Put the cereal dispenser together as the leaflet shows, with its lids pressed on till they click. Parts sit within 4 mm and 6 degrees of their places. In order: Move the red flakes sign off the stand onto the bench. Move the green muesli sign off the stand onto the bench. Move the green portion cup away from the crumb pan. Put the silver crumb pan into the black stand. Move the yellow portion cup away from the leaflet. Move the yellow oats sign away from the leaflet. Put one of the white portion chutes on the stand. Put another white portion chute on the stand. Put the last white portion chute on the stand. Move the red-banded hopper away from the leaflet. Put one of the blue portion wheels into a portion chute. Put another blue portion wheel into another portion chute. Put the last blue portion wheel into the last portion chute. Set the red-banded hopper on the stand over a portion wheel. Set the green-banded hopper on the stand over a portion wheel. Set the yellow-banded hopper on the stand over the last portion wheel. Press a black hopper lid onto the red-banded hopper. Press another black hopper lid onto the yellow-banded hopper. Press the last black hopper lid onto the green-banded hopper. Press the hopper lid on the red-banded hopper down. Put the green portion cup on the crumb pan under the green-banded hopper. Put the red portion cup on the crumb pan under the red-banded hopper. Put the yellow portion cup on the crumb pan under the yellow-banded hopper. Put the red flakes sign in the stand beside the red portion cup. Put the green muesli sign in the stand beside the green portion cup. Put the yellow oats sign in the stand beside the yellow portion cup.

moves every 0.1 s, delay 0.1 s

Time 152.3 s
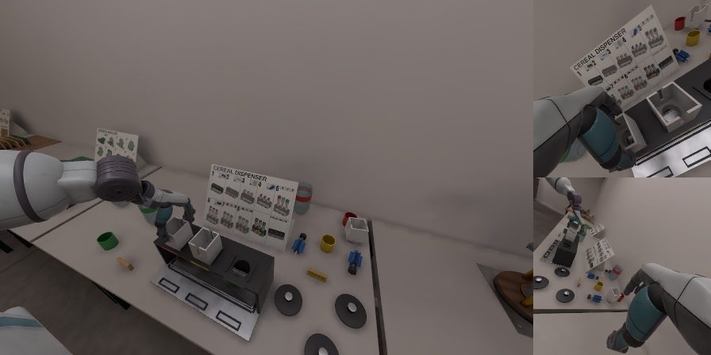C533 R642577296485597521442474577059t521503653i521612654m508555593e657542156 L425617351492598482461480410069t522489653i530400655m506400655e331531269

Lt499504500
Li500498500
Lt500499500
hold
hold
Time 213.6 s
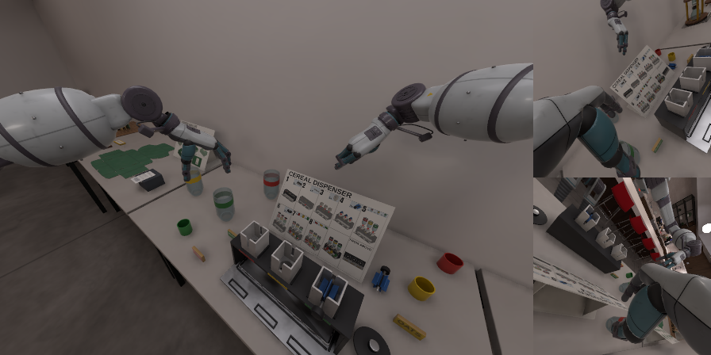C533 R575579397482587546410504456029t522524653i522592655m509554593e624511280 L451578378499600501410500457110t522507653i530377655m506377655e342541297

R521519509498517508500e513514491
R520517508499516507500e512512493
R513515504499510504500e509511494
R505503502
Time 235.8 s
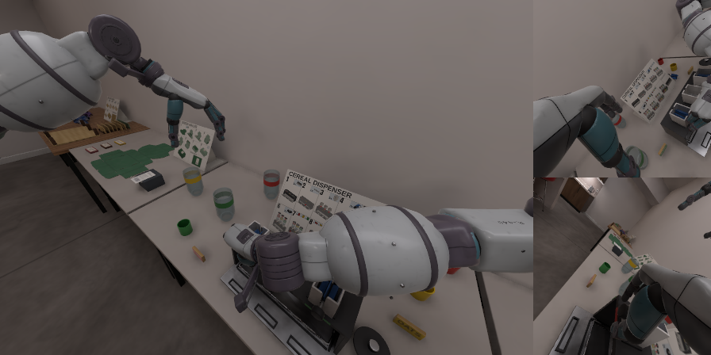C533 R481621334496595532432474568030t522523653i522593655m509554590e615553292 L450548378499600501410500456110t522507653i530377655m506377655e346538303

Rt500500501
hold
hold
R499488498
R498474496
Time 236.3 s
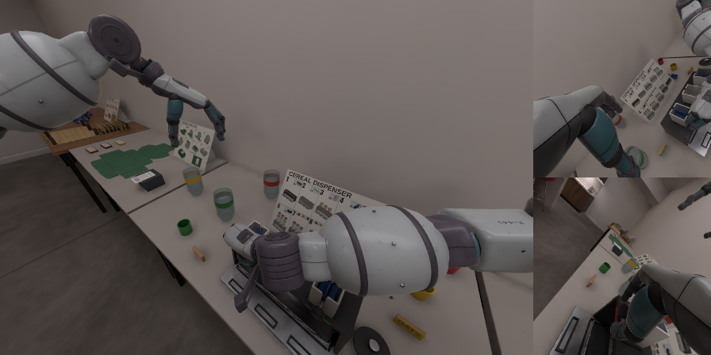C533 R481620333496595532432474568030t522523654i522593655m508554592e615551292 L450548378499600501410500456110t522507653i530377655m506377655e346538303

R496460492500501501500
R494455488498502501500
R495457483493506502500
R497463480489511503500e494470504
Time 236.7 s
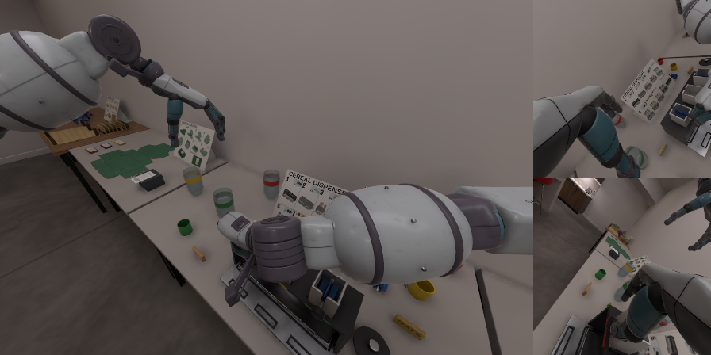C533 R479602329496596529435476572030t522523654i522593655m508554592e614539293 L450548378499600501410500456110t522507653i530377655m506377655e346538303

R499468478487514503500e491474505
R500471479487514503500e491476504
R501474478487514503500
R501474479487515502500
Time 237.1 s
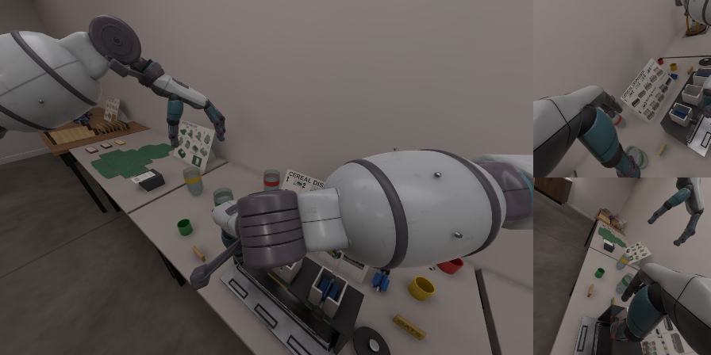C533 R479590318494599512452487587030t522523654i522593655m508554592e611530295 L450548378499600501410500456110t522507653i530377655m506377655e346538303

R501475479487515501500
R501476480487515500500
R501477481488516500500
R500477481488516499500
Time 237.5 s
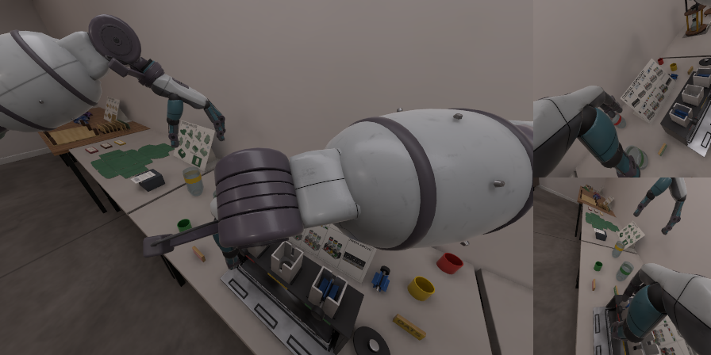C533 R480581310494600497470501595030t522523654i522593655m508554592e608524296 L450548378499600501410500456110t522507653i530377655m506377655e346538303

R501478481488516498500
R501479482488516498500
R501479482489516498500
R501479482489517497500
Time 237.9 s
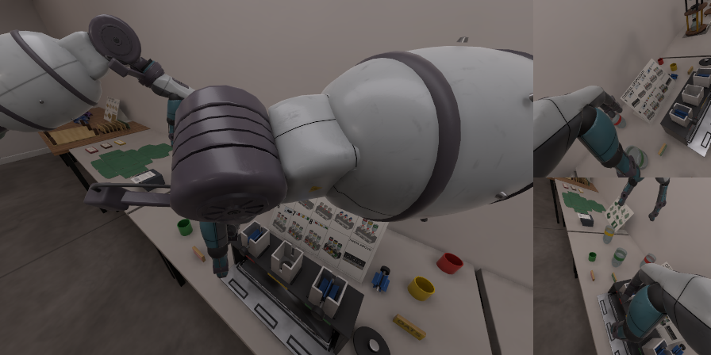C533 R481571300492598481496519598030t522523654i522593655m508554592e601513297 L450548378499600501410500456110t522507653i530377655m506377655e346538303

R501480482490517497500
R501480482490517496500e486472499
R501480482490517496500e487457491 Le499498500
R501480483491517496500e487454487
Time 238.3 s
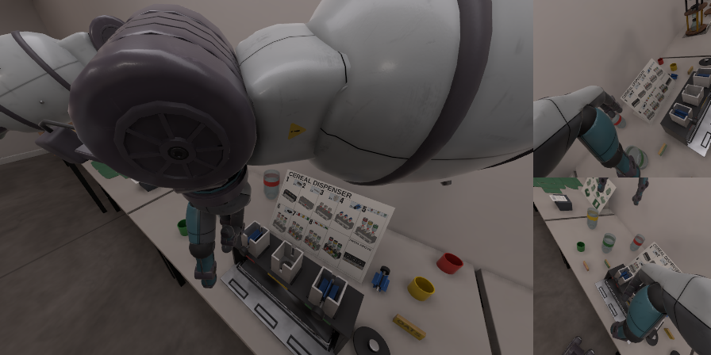C533 R481564293490595470518531593030t522523654i522593655m508554592e597506297 L450549378499600501410500456110t522507653i530377655m506377655e346538303

R502481483491517495500e488465490
R503481483491517495500e488463486
R504481484492517495500e490457480
R506482483492517494500e491464482
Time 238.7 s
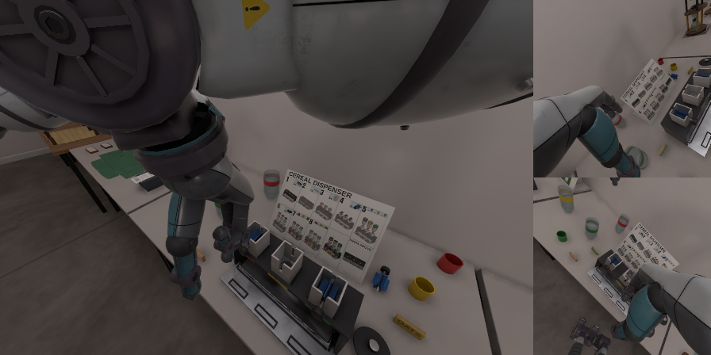C533 R482555285487592462542540581030t522523654i522593655m508554592e592488292 L450548378499600501410500456110t522507653i530377655m506377655e346538303

R507482483493517494500
R510484484493518494500
R513487486493518494500
R517489488494518494500
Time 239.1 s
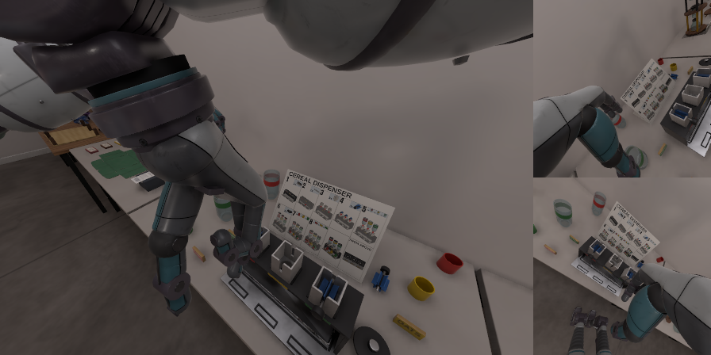C533 R486548277484589457564542564030t522523654i522593655m508554592e590476285 L450548378499600501410500456110t522507653i530377655m506377655e346538303

R520493490494517493500e507487486
R522496492494517493500e508489486
R523500495495518493500e510494488
R524503499495518492500e510495489
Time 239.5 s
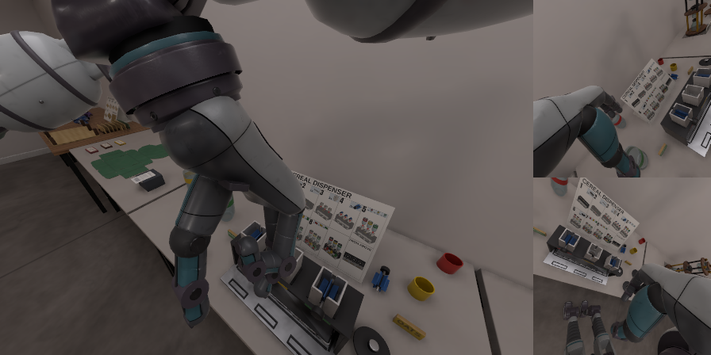C533 R494545273481587455582540542030t522523654i522593655m508554592e593471279 L450548378499600501410500456110t522507653i530377655m506377655e346538303

R524506502495518492500
R523508504496517492500
R522510504497517492500
R521509504497517492500
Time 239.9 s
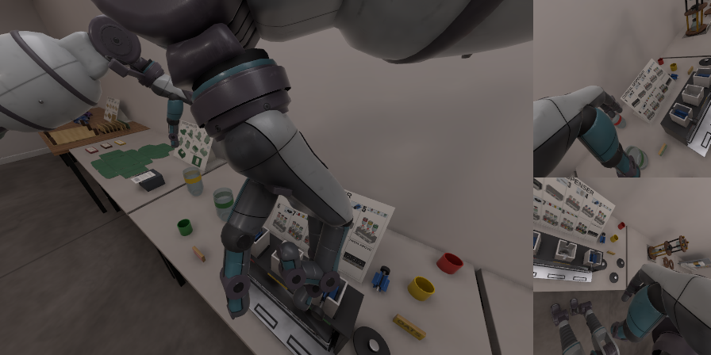C533 R505549273478587455594531513030t522523654i522593655m508554592e599470274 L450548378499600501410500456110t522507653i530377655m506377655e346538303

R520510505497518492500e508498493
R520511505497518492500e507499494
R519511506498517492500e510507499
R519511506498517492500
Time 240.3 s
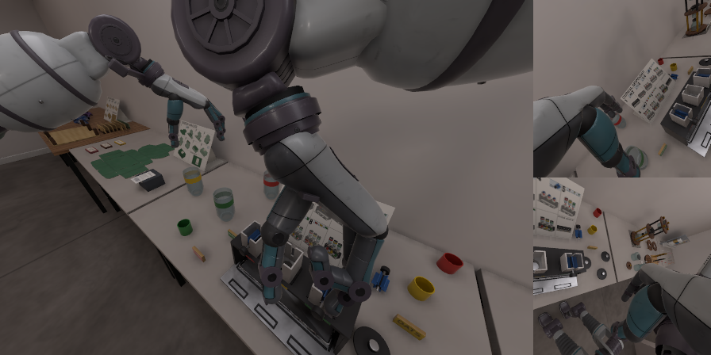C533 R512552275476587457597522489030t522523654i522593655m508554592e602470272 L450548378499600502410500456110t522507653i530377655m506377655e346538303

R519511506498517492500
R518510506498517493500
R518510505498518493500
R518510505499518492500e507498493
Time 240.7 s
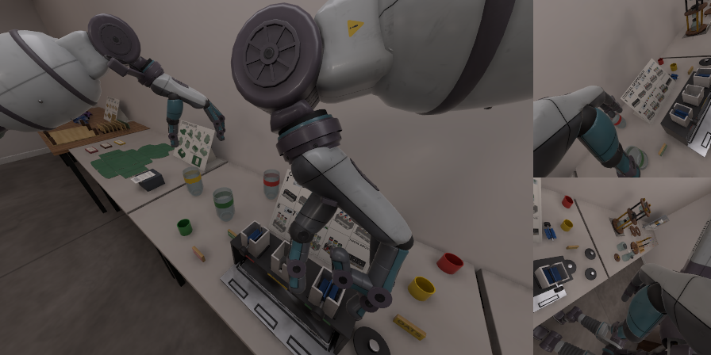C533 R520557278474588461593511464030t522523654i522593655m508554592e606473271 L450548378499600501410500456110t522507653i530377655m506377655e346538303

R518510506499517492500e506496492
R518511506499517493500
R518512506499518493500
R518510506499518493500
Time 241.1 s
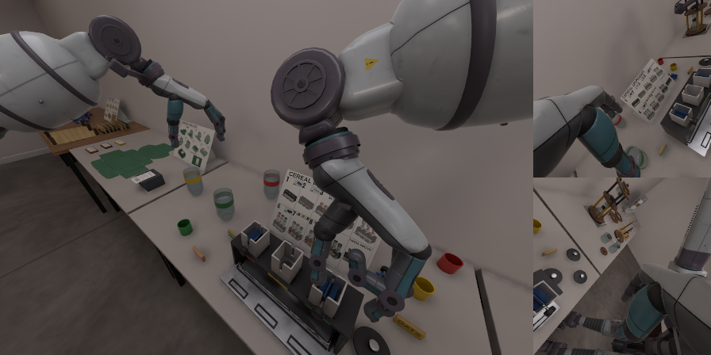C533 R529562281475591467579500438030t522523654i522593655m508554592e611473268 L450548378499600501410500456110t522507653i530377655m506377655e346538303

R518510505499518493500e508500492
R518510505499518493500e507499492
R518510505499518493500e508500492
R518510505499518493500e509502492
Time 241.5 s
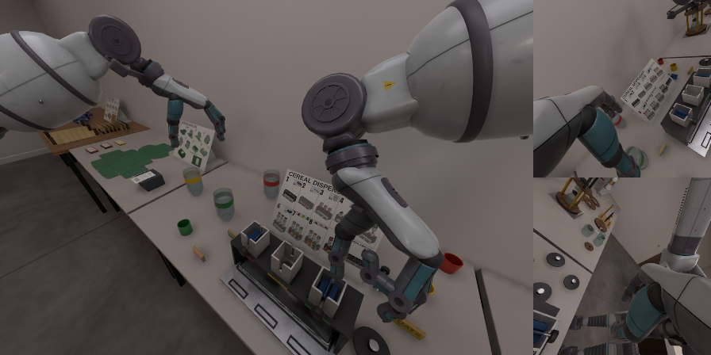C533 R535566283475593472562492422030t522523654i522593655m508554592e614474265 L450548378499600501410500456110t522507653i530377655m506377655e346538303

R518511506499518493500e510503492
R518511506499518494500e516513494
R518510506499518494500e522520494
R519511505499518494500
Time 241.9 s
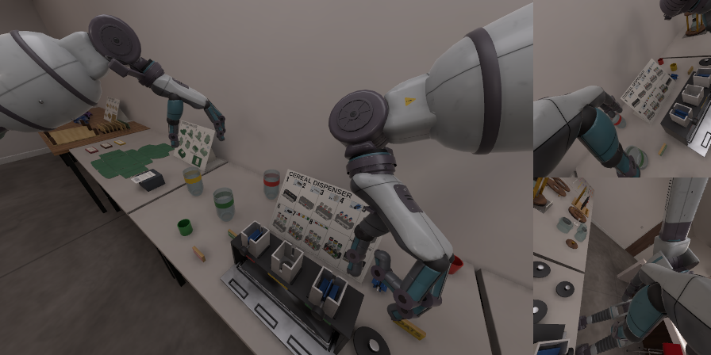C533 R543571286477594476537486408030t522523654i522593655m508554592e619476262 L450548378499600501410500456110t522507653i530377655m506377655e346538303

R519511506499518494500e519514490
R518510506499518495500e520516489
R518511506498518495500e525526490
R518511505498519495500e524523487
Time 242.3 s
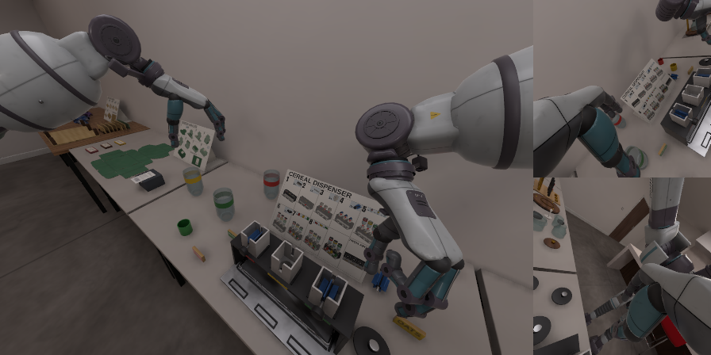C533 R552576289480596481507482402030t522523654i522593655m508554592e631486257 L450548378499600502410500456110t522507653i530377655m506377655e346538303

R519512506499519495500e518515486
R519511506499518495500e519517485
R519511506499518496500e522524484
R519512506498519496500
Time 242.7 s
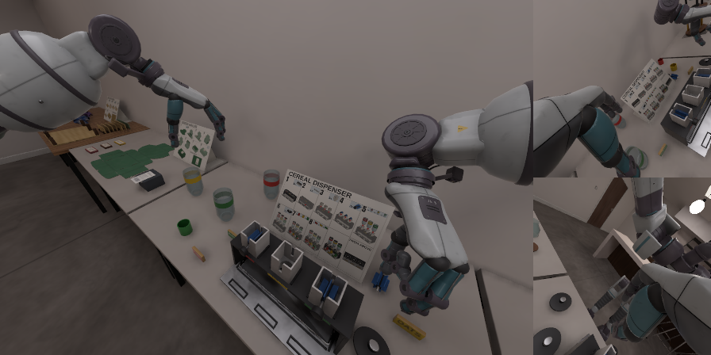C533 R560581292481597484479480404030t522523654i522593655m508554592e640494251 L450548378499600501410500456110t522507653i530377655m506377655e346538303

R520512506498519496500e517516482
R520512506498519496500e519522481
R520512507498519497500e519523480
R521512507498519497500e514514481
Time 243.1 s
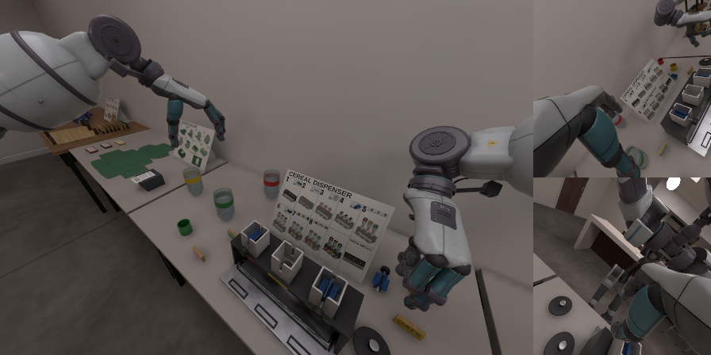C533 R567585294483597486455479413030t522523654i522593655m508554592e645500245 L450548378499600501410500456110t522507653i530377655m506377655e346538303

R521513507498519497500e513514481
R521513507498519497500e515522480
R522514507498519498500e515524479
R523513507497518498500e511515481
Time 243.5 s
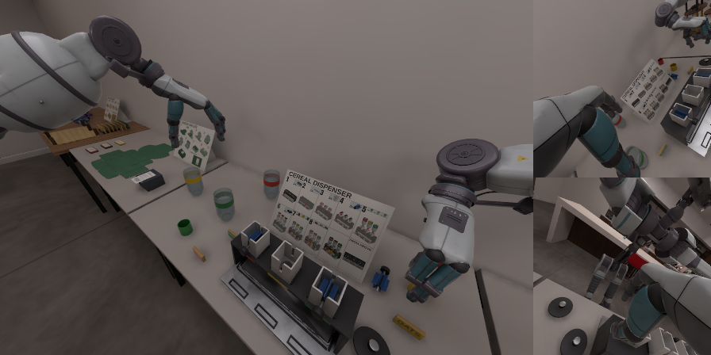C533 R577591298483598487429479432030t522523654i522593655m508554592e653511235 L450549378499600501410500456110t522507653i530377655m506377655e346538303

R523513508497519498500e510514481
R523514508497519498500e512522479
R524514508497519499500e511522479
R525515507496518499500e508515482
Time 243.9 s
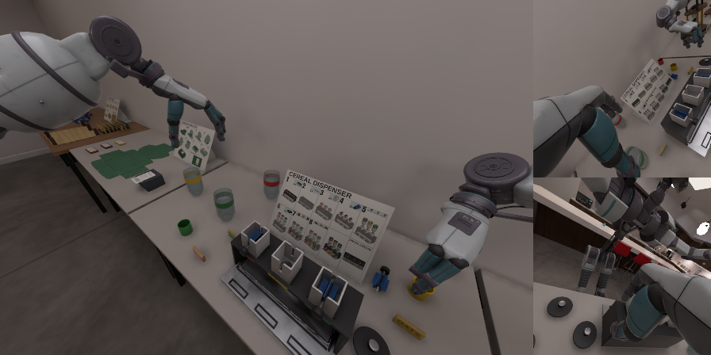C533 R586597301482597487415478453030t522523654i522593655m508554592e656516229 L450549378499600501410500456110t522507653i530377655m506377655e346538303

R526515509496519499500e506510483
R524514508496517499500e506513484
R515509505497511500500e504512491
R505504501499504500500
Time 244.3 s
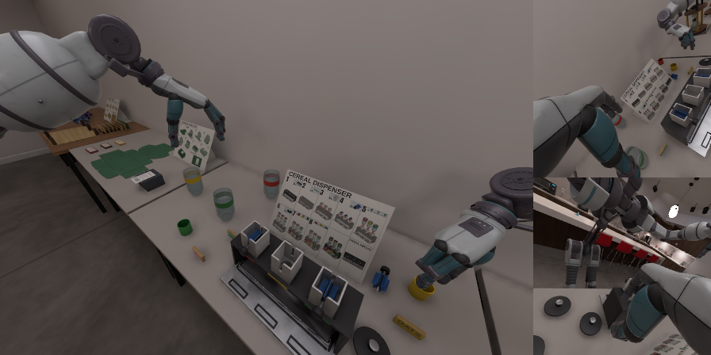C533 R596602304479597486406476477030t522523654i522593655m508554592e659522222 L450548378499600501410500456110t522507653i530377655m506377655e346538303

hold
hold
hold
hold
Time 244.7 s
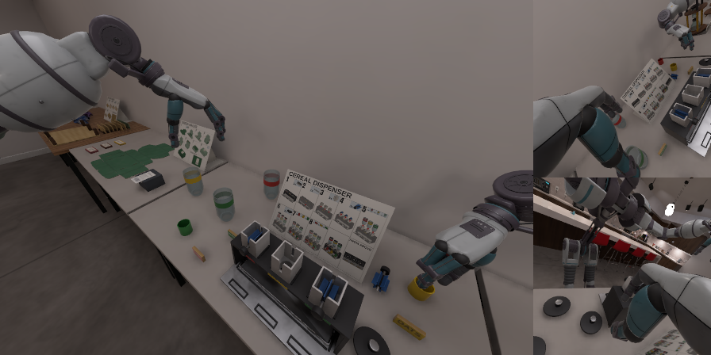C533 R596603304479597486405476479030t522523654i522593655m508554592e660524221 L450548378499600501410500456110t522507653i530377655m506377655e346538303

R512507504498508500500
R524514509495515500500
R530518510494518500500
R530518511493518499500e504517490
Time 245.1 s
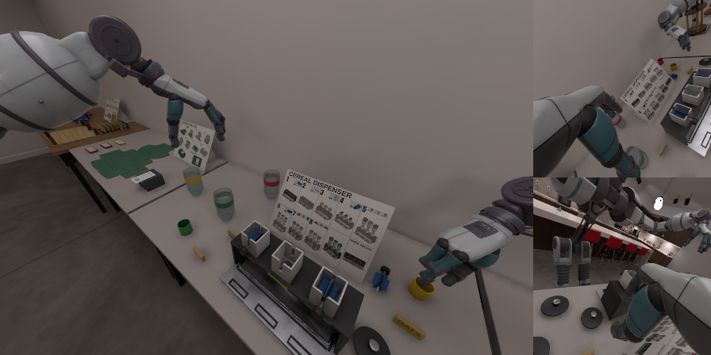C533 R604607307476596484403475496030t522523654i522593655m508554592e661526219 L450548378499600501410500456110t522507653i530377655m506377655e346538303

R530520512493518499500
R529521514493518499500
R528522517492518499500
R527524520492517499500
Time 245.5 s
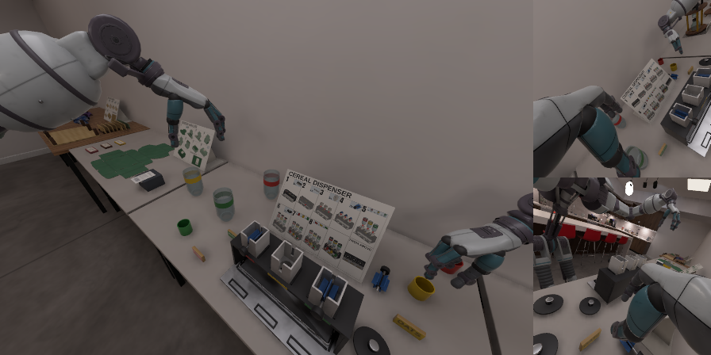C533 R615614312473594480405477521030t522523654i522593655m508554592e661531218 L450548378499600502410500456110t522507653i530377655m506377655e346538303

R524528524491517499500
R518529529491517498500
R506529535490516497500
R494528539490516497500
